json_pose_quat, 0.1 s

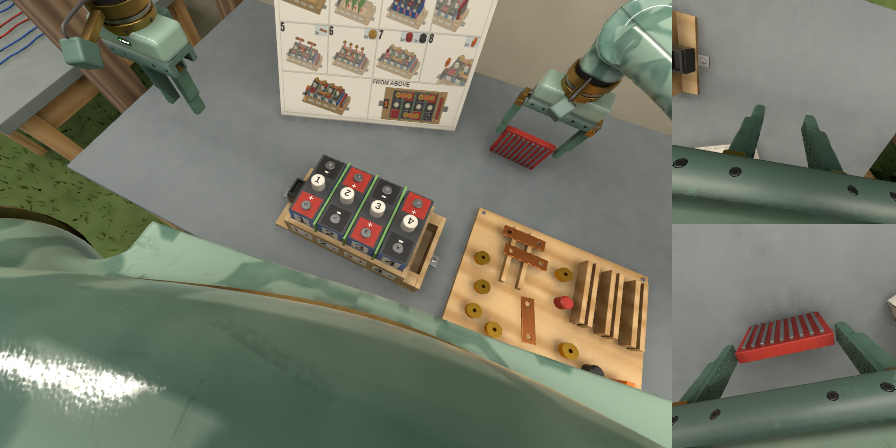R 600 -240 59, 0 0 -100, 25 97 0, 109. L 373 368 174, 0 0 -100, 13 99 0, 42. Base. Head 19 68. Camera 119 19 496, 36 12 -92, 32 -95 0
{"right": {"position": [0.600, -0.240, 0.059], "rotation": [0.002, 0.128, 0.992, 0.002], "gripper": 0.109}, "left": {"position": [0.373, 0.368, 0.174], "rotation": [0.001, 0.067, 0.998, 0.001], "gripper": 0.042}, "base": [0.000, 0.000, 0.000], "head": [0.329, 1.179]}

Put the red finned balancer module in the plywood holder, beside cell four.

{"right": {"position": [0.599, -0.240, 0.059], "gripper": 0.069}}
